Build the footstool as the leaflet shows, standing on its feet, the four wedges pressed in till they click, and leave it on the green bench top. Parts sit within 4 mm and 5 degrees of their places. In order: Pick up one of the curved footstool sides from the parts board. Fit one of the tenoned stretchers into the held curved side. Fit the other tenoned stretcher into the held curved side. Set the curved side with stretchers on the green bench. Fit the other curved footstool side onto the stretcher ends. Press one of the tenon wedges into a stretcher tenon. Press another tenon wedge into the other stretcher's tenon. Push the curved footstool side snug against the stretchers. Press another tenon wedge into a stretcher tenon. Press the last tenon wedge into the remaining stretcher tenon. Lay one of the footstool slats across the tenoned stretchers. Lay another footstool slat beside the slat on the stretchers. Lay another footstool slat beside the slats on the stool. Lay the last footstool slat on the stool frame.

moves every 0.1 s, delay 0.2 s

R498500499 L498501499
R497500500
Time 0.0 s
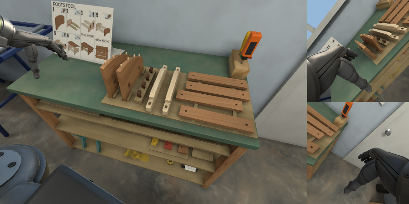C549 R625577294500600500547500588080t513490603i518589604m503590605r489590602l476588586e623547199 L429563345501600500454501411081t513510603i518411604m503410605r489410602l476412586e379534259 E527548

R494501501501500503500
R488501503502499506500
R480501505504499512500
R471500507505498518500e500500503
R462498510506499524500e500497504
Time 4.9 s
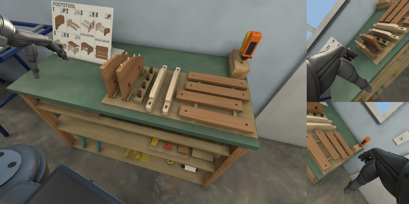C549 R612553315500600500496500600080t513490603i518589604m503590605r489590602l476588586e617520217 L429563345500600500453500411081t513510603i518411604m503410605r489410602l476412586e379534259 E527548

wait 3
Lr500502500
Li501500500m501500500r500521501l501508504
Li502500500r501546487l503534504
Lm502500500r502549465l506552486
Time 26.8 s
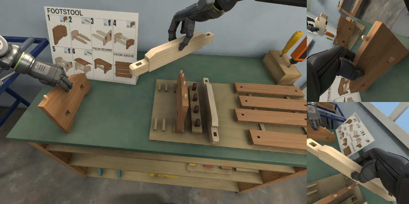C552 R519560352483598490445499583017t513525604i520554605m505554605r491535547l482535543e598513285 L425597344504597526401501513013t513475604i520450605m506450605r491464547l482464542e382557263 E496551

R446545508500520501500e433510534
R449549506500520501500e436523535
R451552504500520501500e439534535
R454555502500520501500e445549536 L500503498
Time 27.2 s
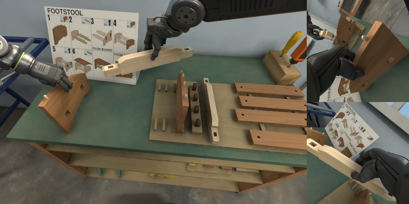C552 R500572356481598493465500594017t513525604i520554605m505554605r491535547l482535543e579508293 L425597344505596526401501513013t513475604i520450605m506450605r491464547l482464542e382557263 E496551

R456557500501521500500e450561534
R460559498501521500500e452570531
R463559496501520500500e451568523
R469552495500518501500e457560515
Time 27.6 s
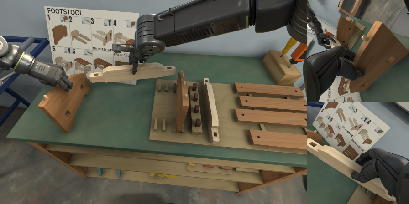C552 R485589358480598497487500599017t513525604i520554605m505554605r491535547l482535543e562517303 L425597344505596526401501513013t513475604i520450605m506450605r491464547l482464542e382557263 E496551

R477542495500514501500e465554510
R486527495
R495515496501505500500
R499506497501502500500
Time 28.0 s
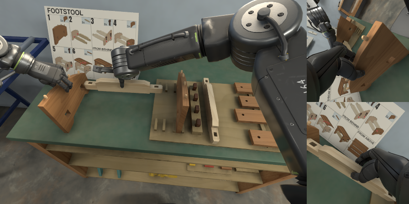C552 R473606358479598501507500600017t513525604i520554605m505554605r491535547l482535543e549534308 L425597344505596526401501513013t513475604i520450605m506450605r491464547l482464542e382557263 E496551

hold
hold
hold
R497501500498499498500
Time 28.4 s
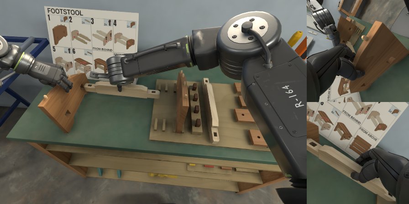C552 R472609358479598503511500599017t513525604i520554605m505554605r491535547l482535543e547538309 L425597344505596526401501513013t513475604i520450605m506450605r491464547l482464542e382557263 E496551

R493501502497498497500
R493500501497498498500
R496500500
hold
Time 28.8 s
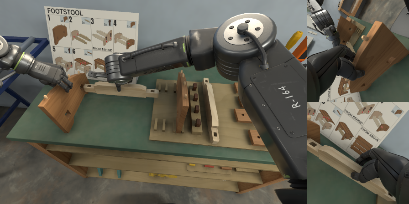C552 R470610359481598501510501599017t513525604i520554605m505554605r491535547l482535543e545539309 L425597344505596526401501513013t513475604i520450605m506450605r491464547l482464542e382557263 E496551

hold
hold
R499499498
R497499497e493517501
R496499497e493519501
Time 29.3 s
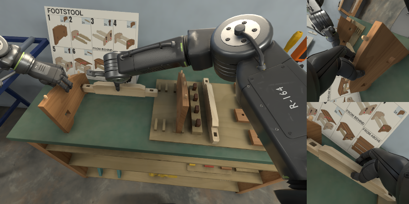C552 R469610359481598499509502600017t513525604i520554605m505554605r491535547l482535543e544539309 L425597344505596526401501513013t513475604i520450605m506450605r491464547l482464542e382557263 E496551

R496500498e493520501
R495500499e490521501
R495500498e489520501
Re492517500
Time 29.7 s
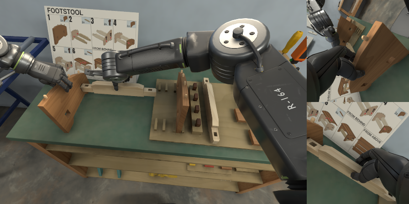C552 R468609359481598500509502600017t513525604i520554605m505554605r491535547l482535543e544541309 L425597344505596526401501513013t513475604i520450605m506450605r491464547l482464542e382557263 E496551

R499500498500500500500
hold
hold
hold
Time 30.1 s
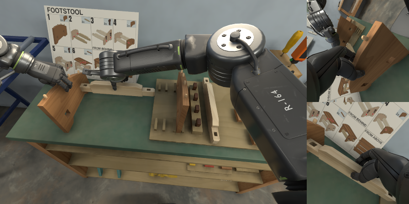C552 R467608359481598499509502600017t513525604i520554605m505554605r491535547l482535543e543543309 L425596344505596526401501513013t513475604i520450605m506450605r491464547l482464542e382557263 E496551

hold
hold
hold
R502501498
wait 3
R499500497
R496500498e490518500 Lt503480493m498510496
R491500498e488524499
R487500499e483526498
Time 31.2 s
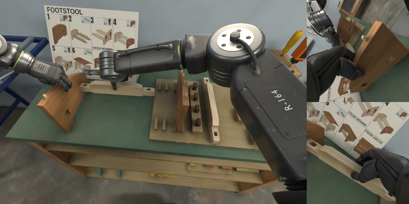C552 R466609359481598499509502600017t513525604i520554605m505554605r491535547l482535543e543543309 L425596344505596526401501513013t513475604i520450605m506450605r491464547l482464542e382557263 E496551

R483501499e477528495 Lm500509496e510506518
R480500499e475527493
R482500499e474524493
R485500498e475521493
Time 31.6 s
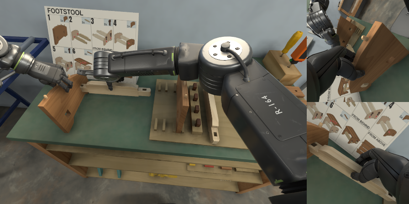C552 R462609360482598499509502600017t513525604i520554605m505554605r491535547l482535543e540549309 L425597344505596526401501513013t513475604i520450605m504450605r491464547l482464542e382557263 E496551

R489500498e480519493
R493500498e484516494
R496501497
hold
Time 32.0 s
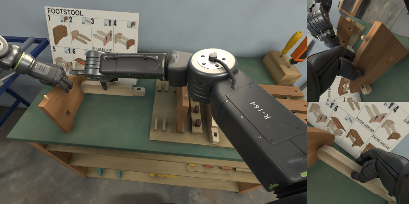C552 R456609360482598499509503600017t513525604i520554605m505554605r491535547l482535543e534554307 L425597344505596526401501513013t513475604i520450605m505450605r491464547l482464542e382557263 E496551

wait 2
Rt500508498i499495499m500495498
R501497498t501500500i500499500m500499500
R501491498t500499500i500501500m500501500
R502483498t500499500i500502500m500502500
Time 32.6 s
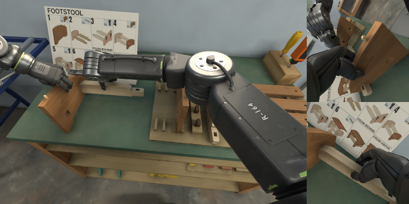C552 R455609360482598499509502600018t513524604i520555605m506554605r491535547l482535543e533555307 L425597344505597526401501513013t513475604i520450605m505450605r491464547l482464542e382557263 E496551

R506471497500498500500t500499500i500503500m500503500
R514462497500494500500t500498500i500503500m500503500
R530459496499488500500t500492500i500508500m500508500r500500502l500500501
R547461496498482501500t500487500i500513500m500513500r500499503l501498505e553486510
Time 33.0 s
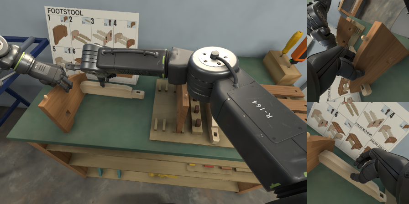C552 R456603360482598499508502600022t513522604i520557605m506557605r491535547l482535543e534553307 L425597344505596526401501513013t513475604i520450605m505450605r491464547l482464542e382557263 E496551

R559464496498478501500t500487500i500513500m500513500r500499506l500499503
R565467495498476501500t500491500
R568470495498475501500r500500502l501499502
R569473495498475501500r500500502l501499503
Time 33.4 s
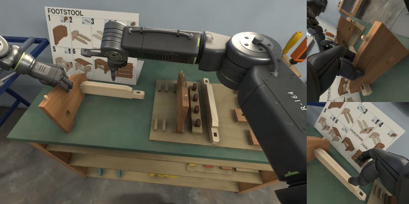C552 R470590359481598495488503599049t513509605i520571605m506570605r491534552l482534546e551547310 L425597344505597526401501513013t513475604i520450605m505450605r491464547l482464542e382557263 E496551

R570476495498475501500e561503487
R570478495498475501500r500500502e555505484
R571481495498474502500l500500501e551507481
R572484495499474502500
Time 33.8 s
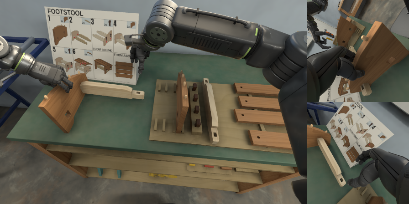C552 R493581357482598488461504592053t513506604i520573605m506572605r491534554l482533549e576545307 L425597344505597526401501513013t513475604i520450605m505450605r491464547l482464542e382557263 E496551

R572489495499474501500
R572494495500474501500
R571502494500474501500 Lt502480493
R570510492501475501500
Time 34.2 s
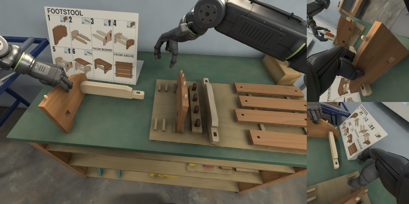C552 R516576356485597483436504577053t513506604i520573605m506572605r491534555l482533550e595546299 L425597344505597526401501513013t513475604i520450605m505450605r491464547l482464542e382557263 E496551

R567519489501475501500
R563528487501475501500e515515486
R556538484501474501500e511510489
R549546482501474501500e507508492
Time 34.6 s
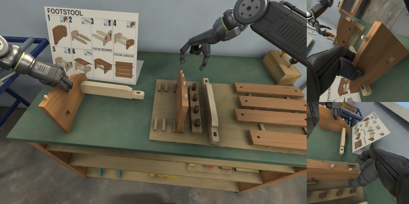C552 R539579353489598481417502556053t513506604i520573605m506572605r491534555l482533550e607552290 L425597344505597526401501513013t513475604i520450605m505450605r491464547l482464542e382557263 E496551

R541552480501474501500e502514496
R534555479501475500500e497514502
R525549480501479500500e494511506
R517539483500484500500
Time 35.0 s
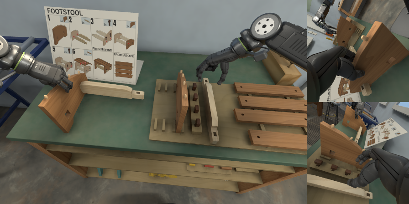C552 R555594348494598480404500529053t513506604i520573605m506572605r491534555l482533550e614554282 L425597344504597526401501513013t513475604i520450605m505450605r491464547l482464542e382557263 E496551

R509524488500490500500
hold
R501505496
hold
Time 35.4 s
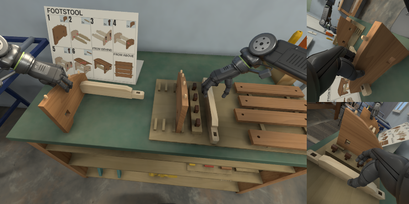C552 R561606343497598480401499512053t513506604i520573605m506572605r491534555l482533550e616557280 L425597344504597526401501513013t513475604i520450605m505450605r491464547l482464542e381557263 E496551

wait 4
R497500499
hold
hold
hold
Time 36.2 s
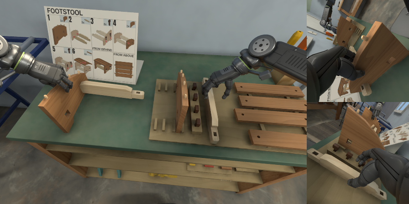C552 R561606343497598479401499511053t513506604i520573605m506572605r491534555l482533550e616557280 L425597344504597526401501513013t513475604i520450605m505450605r491464547l482464542e382557263 E496551

hold
R498509498t500505500i500495500m500495500
R497518498
R498524498t500505500i500495500m500495500
R498523498t500504500i500495500m500495500
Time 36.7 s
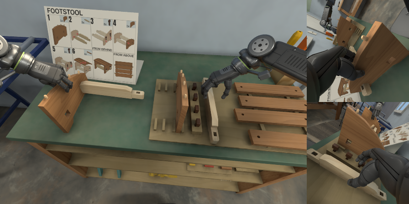C552 R561607343497598479401499511051t513507605i520572605m506571605r491534555l482533550e615557280 L425597344504597526401501513013t513475604i520450605m505450605r491464547l482464542e382557263 E496551

R499519498t500504500i500495500m500495500
R499514498t499504500i500495500m500495500
Rt499504500i500495500m500495500
Rt500504500i500495500m500495500
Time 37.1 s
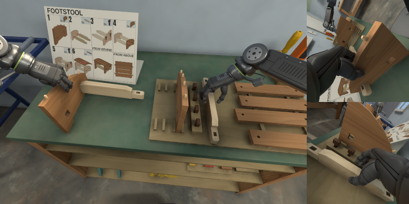C552 R560614343497598479401499511039t513513605i520565605m506564605r491534555l482533550e615560281 L425597344504597526401501513013t513475604i520450605m505450605r491464547l482464542e382557263 E496551

Rt500504500i500495500m500495500
Rt500504500i500495500m500495500
Rt500505500i500495500m500495500
Rt500505500i500495500m500495500
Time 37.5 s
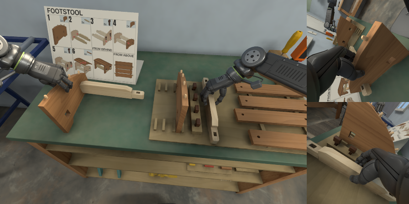C552 R560616343497598479401499511028t513518605i520558605m506558605r491534555l482533550e614561281 L425597344504597526401501513013t513475604i520450605m505450605r491464547l482464542e382557263 E496551

Rt500505500i500495500m500494500
Rt500501500i499499500m500499500
Rt501508498i499497499m500497498
Rt501515495i499494497m499494496r500500497l501500498
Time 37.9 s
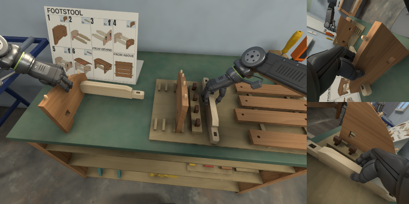C552 R560616343497598479401499511019t513521605i521553606m506553606r491534555l482533550e614561281 L425597344504597526401501513013t513475604i520450605m505450605r491464547l482464542e382557263 E496551

Rt502519494i499491497m499491496
Rt501517494
Ri498491497m500490496r500500498l501500498
Rt501517495r500500498
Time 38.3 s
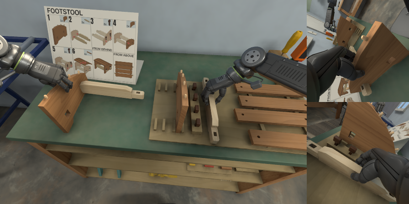C552 R560616343497598479401499511017t513523604i520553605m505553605r491534553l482533548e614561281 L425597344504597526401501513013t513475604i520450605m505450605r491464547l482464542e382557263 E496551

Rr500500498l500500498
hold
R499497498r500500498l500500498
R499491498
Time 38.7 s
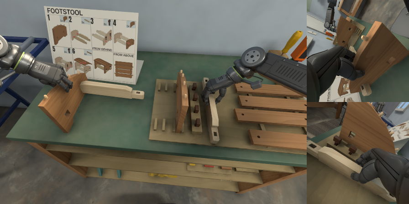C552 R560616343497598479401499511017t512523604i519553605m506553605r492534551l483533546e614561281 L425597344504597526401501513013t513475604i520450605m505450605r491464547l482464542e382557263 E496551

R499480498
R499467498500502500500r500501498l500501499
R497454498500505500500e494484510 Lt501480493i498512496
R495443496500508500500
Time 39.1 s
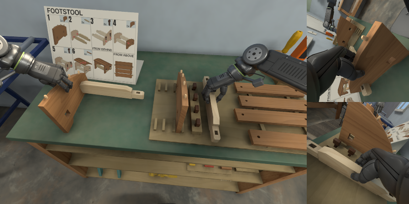C552 R560612343497598480401499511017t512523604i519553605m506553605r492534549l482533544e615560281 L425597344504597526401501513013t513475604i520450605m505450605r491464547l482464542e381557263 E496551

R492435494500511500500
R488433492500512500500
R483434489500514500500
R477436487500515500500
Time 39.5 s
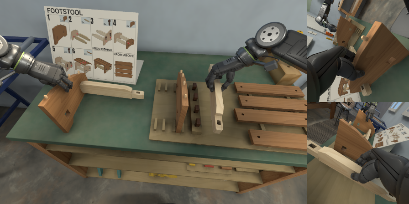C552 R559593342495598480402499520017t512523604i519553605m506553605r492535548l482534543e617553278 L425597344504597526401501513013t513475604i519450606m505450605r491464547l482464542e382557263 E496551

R471439485500516500500e491478511
R465442483500517500500
R458447481501518500500
R452454479501518500500
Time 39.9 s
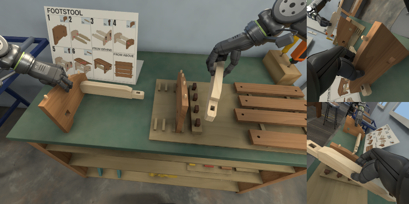C552 R551573338493598482407500537017t512523604i519553605m506553605r492535548l482534543e618547276 L425597344504597526401501513013t513475604i519450606m505450605r491464547l482464542e382558263 E496551

R446462479501519501500
R440471479500519501500e475477525
R437482480500520501500e469475528
R434492480500521501500
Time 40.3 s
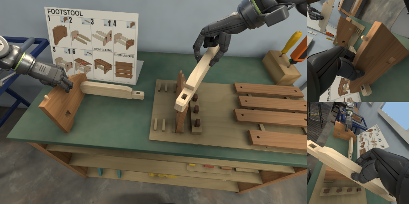C552 R535558333489598485417500556017t512523604i519553605m506553605r492535548l482534543e616539279 L425597344504597526401501513013t512475604i519450606m505450605r491464547l482464542e382557263 E496551

R433502482500521501500
R433512484500522502500
R435521486500522502500
R437530488500522501500
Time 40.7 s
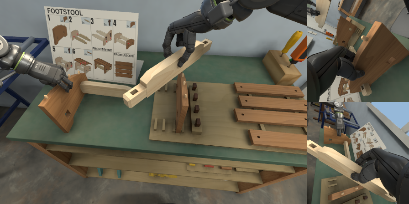C552 R514555327486598488432500574017t512523604i519553605m506553605r492535548l482534543e607530286 L425597344504597526401501513013t512475604i519450606m505450605r491464547l482464542e382557263 E496551

R441537490500522501500e439495534
R444543493500523501500e436500532
R448548495500523501500e435507529
R453552496500523501500t502518494i500492498r500501499l500501499e434514526
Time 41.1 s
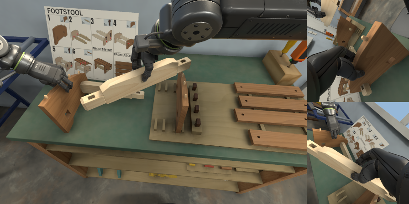C552 R494565324482598491453500588017t512523604i519553605m506553605r492535548l482534543e591524296 L425597344504597526401501513013t512475604i519450606m505450605r491464547l482464542e382557263 E496551

R457556497500523501500e433513520
R462560499500523500500e436519517
R468563500501523500500e436520512
R473566501501523500500e439523508
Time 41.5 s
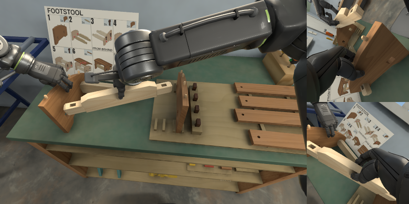C552 R478581324480598495478500597017t512523604i521553605m506553605r492535547l482535543e570524304 L425597344505597526401501513013t512475604i519450606m505450605r491464547l482464542e382557263 E496551

R480562502501521500500e449529506
R486552502500517500500e461530504
R492537501500512500500e474522502
R497522499e486514501
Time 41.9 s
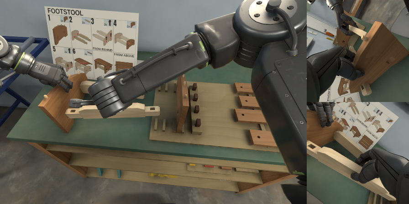C552 R469602325480598501502500600017t513523604i521553605m506553605r492535547l482535542e550530307 L425597344505597526401501513013t512475604i519450606m505450605r491464547l482464542e382557263 E496551

hold
hold
hold
hold
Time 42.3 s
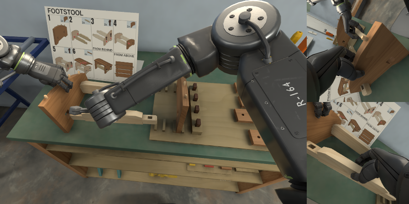C552 R468609326480598502510500599017t513523604i521553605m506553605r492535547l482535542e542533307 L425597344505597526401501513013t512475604i519450606m505450605r491464547l482464542e382557263 E496551

hold
hold
R501501499
R502501499
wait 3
R500501498
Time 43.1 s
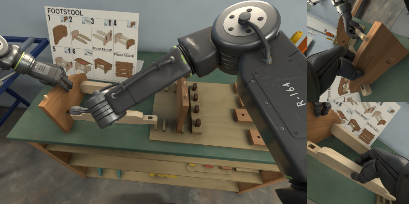C552 R468609326480598502510500599017t513523604i521553605m506553605r492535547l482535542e542534308 L425597344505597526401501513013t512475604i519450606m505450605r491464547l482464542e382557263 E496551

R498501498500501500500
R497501498500501501500
R495501498e500515503
R495501498500501501500e502519504
R495501498500502501500e502521504
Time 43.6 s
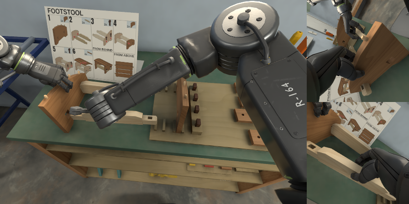C552 R467609326479598502511500599017t513523604i521553605m506553605r492535547l482535542e542534308 L425597344505597526401501513013t512475604i519450606m505450605r491464547l482464542e382557263 E496551

R494501499e500519503
R494501499500501501500e501519503
R494500499e502519503
R495501499e500517502
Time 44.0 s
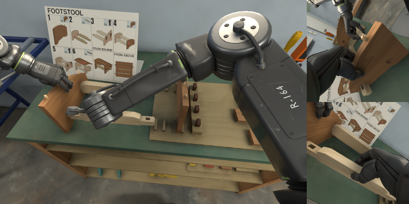C552 R466609326479598503512500599017t513523604i521553605m506553605r492535547l482535542e542538308 L425597344505597526401501513013t512475604i519450606m505450605r491464547l482464542e382557263 E496551

R496501499e501517502
R496501498e502517502
R498500499
Lt502481494i498513495
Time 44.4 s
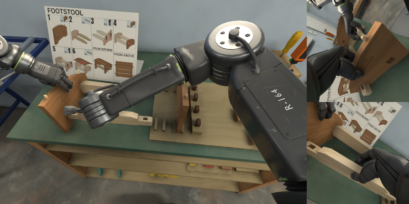C552 R464609326478597503513500599017t513523604i521553605m506553605r492535547l482535542e541542309 L425597344505597526401501513013t512475604i519450606m505450605r491464547l482464542e382557263 E496551

hold
hold
R498500498
R495500499t503518494r500501500l500501500e500515501
R490500499e495519500
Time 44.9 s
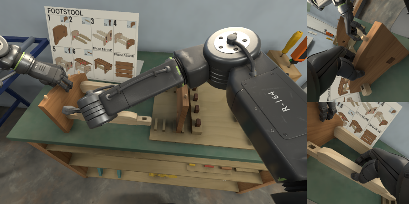C552 R463610326478597503513500599017t513523604i521553605m506553605r492535547l482535542e541544309 L425597344505597526401501513013t512475605i519450605m504450605r491464547l482464542e382557263 E496551

R486501500
R482501501
R480500501
R481500501
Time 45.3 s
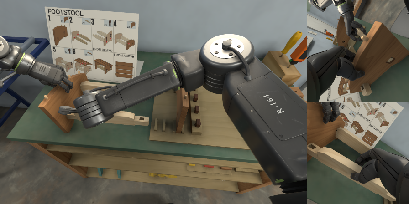C552 R460610326478597503512500599017t513523604i521553605m506553605r492536547l481535542e540548309 L425597344505597526401501513013t512475605i519450605m504450605r491464547l482464542e382557263 E496551

R483500500
R487500499
R491500499
hold
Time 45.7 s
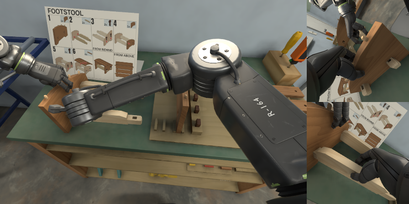C552 R454610327478598503513500599017t513523604i521553605m506553605r492536547l481536542e534549307 L425597344505597526401501513013t512475605i519450605m504450605r491464547l482464542e382557263 E496551

hold
hold
Rt502513496i499494498m499493497
R500498498t501505499i500498499m500498499
R500492498t500499500i500501500m500501500
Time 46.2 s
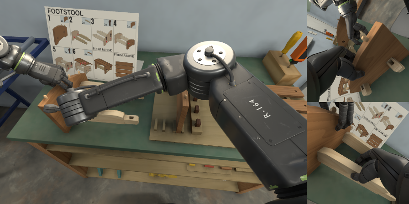C552 R451610327478597503513500599017t513523604i521553605m506553605r492536547l481536542e532550307 L425597344505597526401501513013t512476605i519450605m504450605r491464547l482464542e382557263 E496551

R500484498t500499500i500501500m500501500
R502473499500498499500t500499500i500502500m500502500e506485501 L503503498500500501500
R506464500501495498500t500498500i500502500m500502500e508476501 L505502498501500503500
R514462502502490497500t500495500i500507500m500507500r500500501l500500501 L508502497501500506500
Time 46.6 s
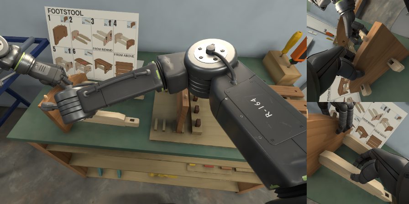C552 R451606327477597503512500599020t512521604i521554605m506554605r492536547l481536542e532549307 L425597344505597526401501513013t512476605i519450605m504450605r491464547l482464542e382557263 E496551

R522466503503484495500t500490500i499512500m500511500r500500503l501498503 L511502497501500508500
R529471504504479495500t500486500i499515500m500515500r500499503l501497504e540476505 L512502496501500509500
R534475505505477494500i499512500m500512500r500498505l500499503e546478504 L512502496500500509500
R536478504505477494500m499507500r500499503l500500502e547482502 L510502496500500508500
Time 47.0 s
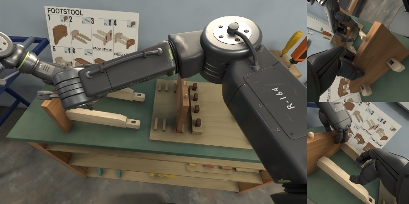C552 R456594328481598503500497600037t512514604i520564605m506564605r492536549l482534544e537539307 L428597344499596527401495513013t512476605i519450605m504450605r491464547l482464542e382557264 E496551

R536480504505477494500r499500503l500500501e549489501 L508502497500500506500m500508497
R536481504505477493500r500500502l500500501e548492499 L505502497
R537482504505477493500r500500502l500500501e548494497 L503502497500500502500
R537483504504478493500l500500501e548497495
